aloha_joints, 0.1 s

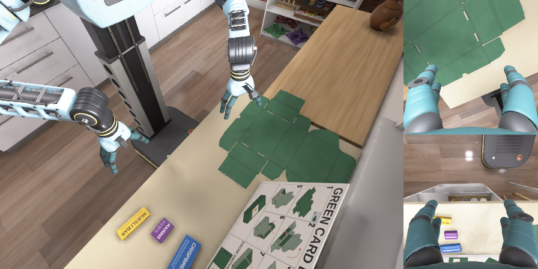R joints -9 77 -18 124 63 -76 -51, 332 -339 889, 0 0 -100, 0 100 0, 112, tips 19 -66 131, 19 66 131, -19 66 131, -19 -66 131. L joints 49 15 -66 79 43 -86 115, 515 42 874, 16 -2 -99, -49 -87 -6, 112, tips 19 66 131, 19 -66 131, -19 -66 131, -19 66 131. Torso joints 781. Base. Camera 718 -396 1443, -36 39 -85, 78 62 -5
[0.861, 0.260, -1.146, 1.373, 0.745, -1.498, 2.011, 1.00, 0.019, 0.066, 0.131, 0.019, -0.066, 0.131, -0.019, -0.066, 0.131, -0.019, 0.066, 0.131, -0.156, 1.341, -0.307, 2.172, 1.108, -1.334, -0.898, 1.00, 0.019, -0.066, 0.131, 0.019, 0.066, 0.131, -0.019, 0.066, 0.131, -0.019, -0.066, 0.131, 0.781, 0.000, 0.000, 0.000]

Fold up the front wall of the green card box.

[0.953, 0.340, -1.285, 1.352, 0.770, -1.285, 1.566, 1.00, 0.019, 0.066, 0.131, 0.019, -0.066, 0.131, -0.019, -0.066, 0.131, -0.019, 0.066, 0.131, -0.156, 1.340, -0.308, 2.171, 1.106, -1.334, -0.898, 1.00, 0.019, -0.066, 0.131, 0.019, 0.066, 0.131, -0.019, 0.066, 0.131, -0.019, -0.066, 0.131, 0.781, 0.000, 0.000, 0.000]
